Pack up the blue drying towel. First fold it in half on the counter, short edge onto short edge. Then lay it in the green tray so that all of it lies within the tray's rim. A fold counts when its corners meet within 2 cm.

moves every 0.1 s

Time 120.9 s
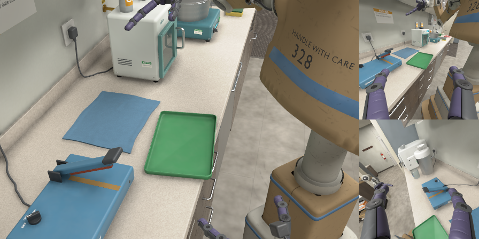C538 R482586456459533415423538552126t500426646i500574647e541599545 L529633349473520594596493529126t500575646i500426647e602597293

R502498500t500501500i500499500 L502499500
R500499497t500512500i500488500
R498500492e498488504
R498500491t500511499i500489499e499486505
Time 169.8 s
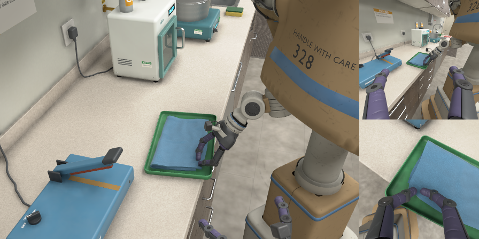C538 R515688441441580492472489595000t500490642i500506641e592635487 L529633349473520594596493529126t500575646i500426647e602597293

R499499505t500519490i500473484
R500499505i500477487
R500499504t500518491
R500500504i500476485
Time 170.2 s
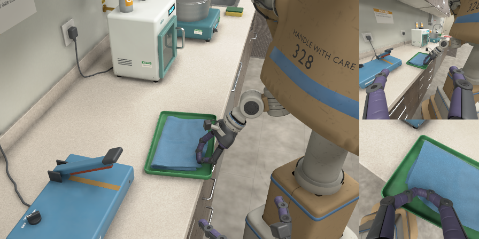C538 R515688442441580492472488595000t500492642i500502641e592635488 L529633349473520594596493529126t500575646i500426647e602597293

R499500505t500520489i500475484
hold
Rt500520489
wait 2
Rt500521489i500474483
hold
Rt500521488
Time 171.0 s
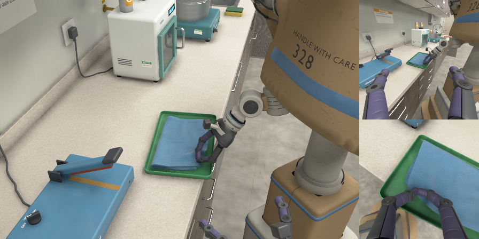C538 R515688443441580492472489595000t500493643i500503641e592635489 L529633349473520594596493529126t500575646i500426647e602597293

Ri500473482
R500500502
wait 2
Re492504504
Re484506508
R500500500t500520488i500474483e485506506
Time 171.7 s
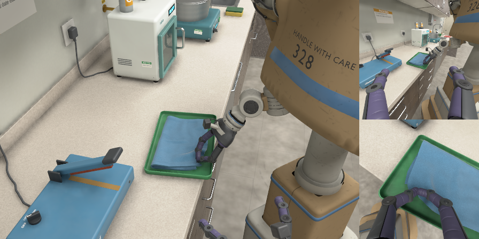C538 R515688443441580492472489595000t500493643i500503641e589636491 L529633349473520594596493529126t500575646i500426647e602597293

R501499498t500510495i500486493e494503498
R502498496t500494501i500507502e502501492
R502494496t500484503i500519505e502501491
R502491497t500483503i500520505e500502492
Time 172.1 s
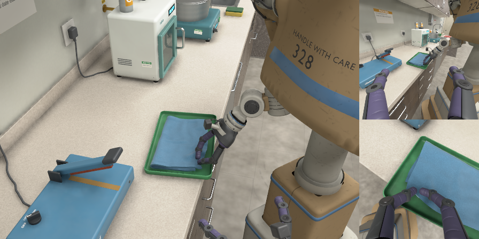C538 R515687442441580492472489595012t500483645i500512645e588637490 L529633349473520594596493529126t500575646i500426647e602598293

R501489498t500486502
R500488499t500496500i500507501
R501488499e501500490
R501489500e498501493
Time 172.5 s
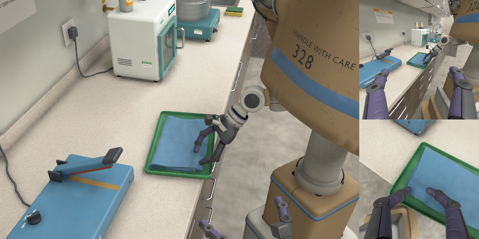C538 R515682441441580492472489595031t500476646i500523647e589637486 L529633349473520594596493529126t500575646i500426647e602597293

Rt500501500
R500498501
hold
hold
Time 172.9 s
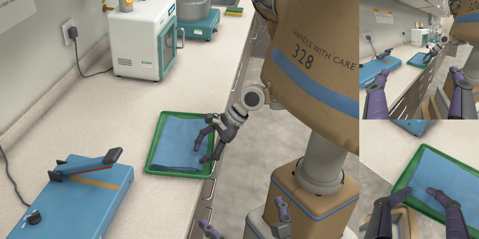C538 R515681441441580492472488595030t500476646i500523647e588637485 L529633349473520594596493529126t500575646i500426647e602597293

R501507502t500498500i500502500e501499504
R501516503e503498508
R501518503e505497507
R501515502e506497503
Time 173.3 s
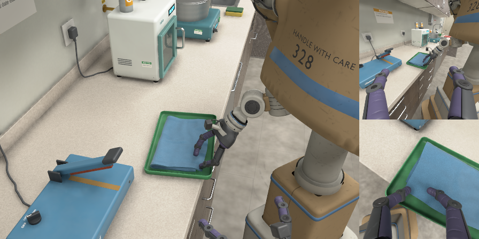C538 R515687441441580493472488595033t500475646i500525647e590637488 L529633349473520594596493529126t500575646i500426647e602598293

R501508501e504498501
hold
Rt500497502
hold
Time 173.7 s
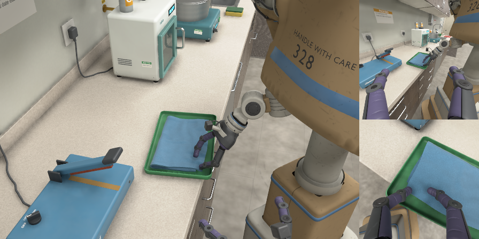C538 R515688441441580491472490595032t500477645i500525647e591636488 L529633349473520594596493529126t500575646i500426647e602598293

Rt500501502i500495500
Rt500502501
R500505503t500503501i500495500
Rt500504501i500494500
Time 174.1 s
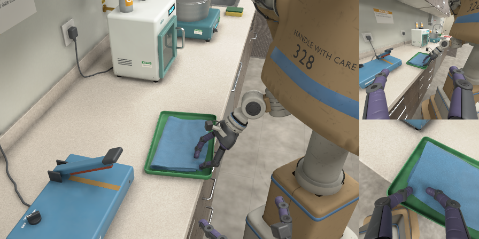C538 R516688440441580491472490595026t500479645i500522647e591636488 L529633349473520594596493529126t500575646i500426647e602598293

R500505504i500494500
Rt500503501i500494500
Rt500504500i500494499
Rt500504500i500494499
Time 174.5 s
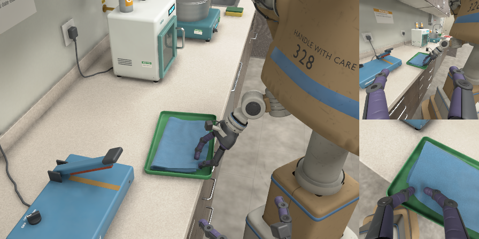C538 R515688440441580491472490595017t500484645i500517647e591636488 L529633349473520594596493529126t500575646i500426647e602598293

Rt500504501i500494500
Rt500503501
Rt500503501i500495500
Rt500504501i500499500
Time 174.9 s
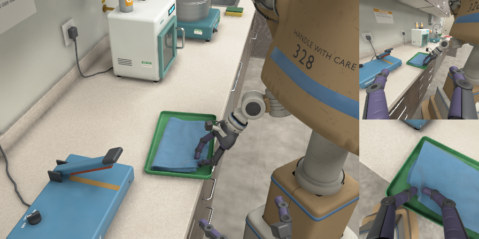C538 R515688441441580492472489595009t500489645i500514647e591636488 L529633349473520594596493529126t500575646i500426647e602598293

Ri500499499
Rt500504500
Rt500504500
Rt500504501i500499500
Rt500503499i500492498
Rt500513493i500476489
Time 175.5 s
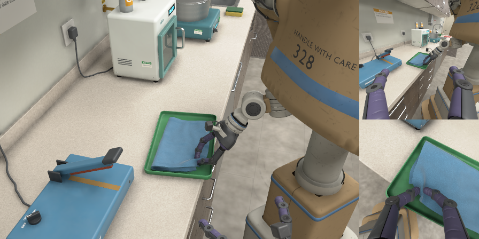C538 R515688441441580492472489595005t500495646i500516647e591636488 L529633349473520594596493529126t500575646i500426647e602598293

Rt500522485i500462478
Rt500525484i500459475
hold
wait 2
Re490504505
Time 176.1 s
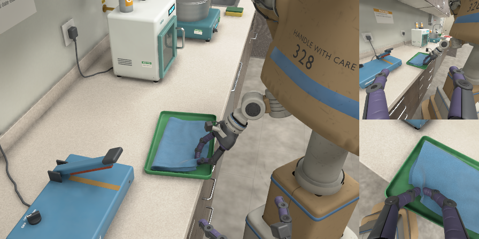C538 R515688441441580492472488595001t500496644i500514646e591636488 L529633349473520594596493529126t500575646i500426647e602598293

Re483507508
R500501502e485506506
R500497502e496502499
R499492502e505499493
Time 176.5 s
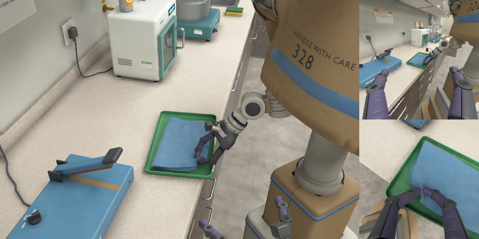C538 R515688441441580492472488595001t500496644i500514646e587638490 L529633349473520594596493529126t500575646i500426647e602598293

R499489502e509497490
R499488501e509497488
R499488501e509497487
R499491502e508497490
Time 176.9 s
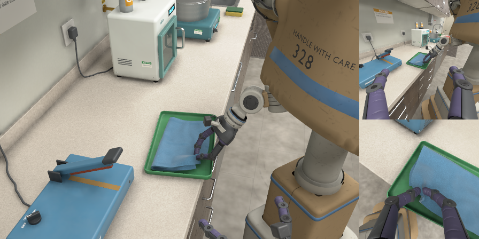C538 R515683441441581492472489595001t500496644i500514646e591636485 L529633349473520594596493529126t500575646i500426647e602598293

R500495502e504498494
hold
hold
hold
R500505501e502499500
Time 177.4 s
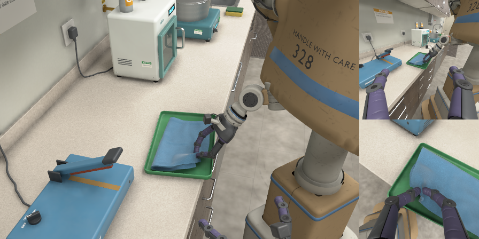C538 R515682441441580492472488595001t500496644i500514646e592636484 L529633349473520594596493529126t500575646i500426647e602597293

R500511501e504498502
R500514501e501499505
R501513501
R501508502
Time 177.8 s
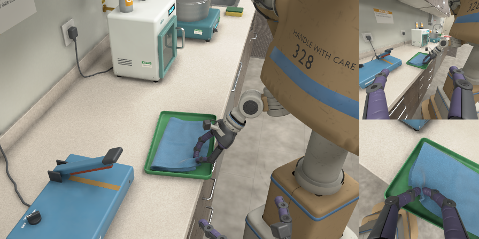C538 R514688441441580493472488595001t500496644i500514646e593635486 L529633349473520594596493529126t500575646i500426647e602597293

hold
hold
hold
Re491504505
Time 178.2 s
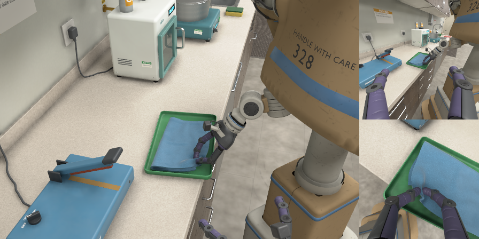C538 R514688441441580492472488595001t500496644i500514646e593635486 L529633349473520594596493529126t500575646i500426647e602597293

Re484507509
R500501501t500522486i500462476e483507508
R501501500t500509493i500476487e490505502
R501501499t500487501i500500498
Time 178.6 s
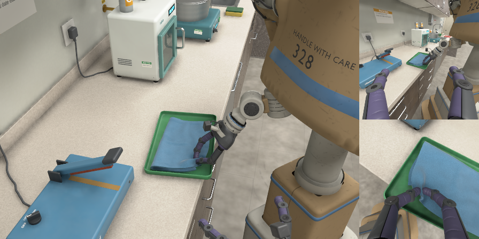C538 R514688441441580492472488595002t500495644i500514646e587637489 L529633349473520594596493529126t500575646i500426647e602597293

R502501498t500475502i500514500
R502501497t500474503i500518501
R502501497t500476502i500519502
R502502498t500480502i500514501
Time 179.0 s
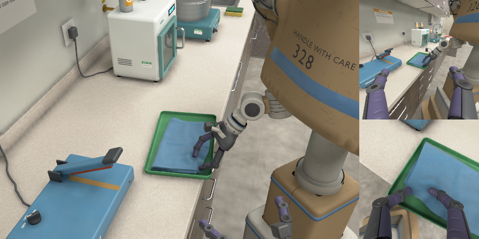C538 R515688439441580492472489595038t500474644i500529646e588638488 L529633349473520594596493529126t500575646i500426647e602598293

R502502498t500483502i500510501
R502502497t500487502i500506500
R502503497t500501501i500492499
R501500499t500513498i500476494
